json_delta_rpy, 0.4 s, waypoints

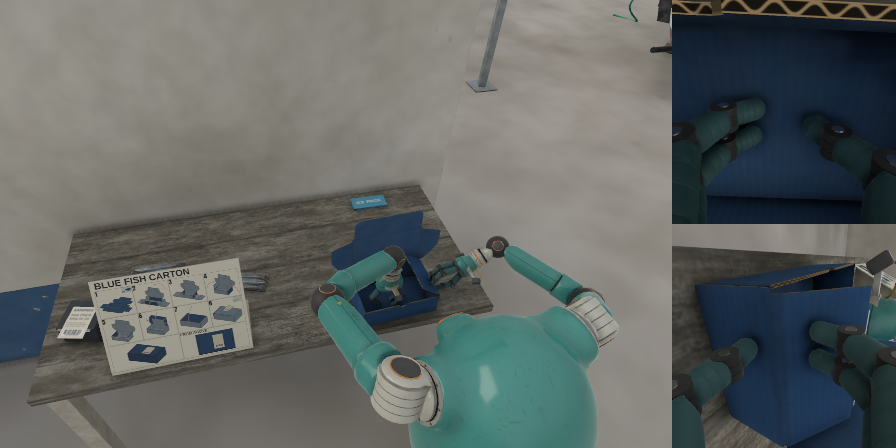R 439 -148 94, 8 84 -53, 6 53 85, 38, tips 0 -29 145, 12 27 146, -12 27 146. L 478 10 18, 2 -1 -100, 10 99 0, 29, tips 0 23 144, 12 -22 145, -12 -24 145. Base. Camera -284 518 1236, 67 -28 -69, -37 -93 2

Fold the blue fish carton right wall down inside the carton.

{"right": {"position": {"x": 3.0, "y": 13.5, "z": -7.9}, "rotation": {"roll": -20.9, "pitch": 2.0, "yaw": -0.3}, "grip": 0.32, "thumb": {"thumb_x": 0.0, "thumb_y": 0.2, "thumb_z": 0.0}, "index": {"index_x": 0.0, "index_y": 2.1, "index_z": 1.1}, "middle": {"middle_x": 0.0, "middle_y": 1.6, "middle_z": 1.2}}, "left": {"position": {"x": -1.3, "y": 0.9, "z": -8.4}, "rotation": {"roll": -0.1, "pitch": 0.3, "yaw": 0.1}, "grip": 0.30, "thumb": {"thumb_x": 0.0, "thumb_y": 4.3, "thumb_z": 1.6}, "index": {"index_x": 0.0, "index_y": -4.9, "index_z": 1.6}, "middle": {"middle_x": 0.0, "middle_y": -3.3, "middle_z": 1.0}}, "base": {"forward": 0.0, "left": 0.1, "turn_left": 0.0}}
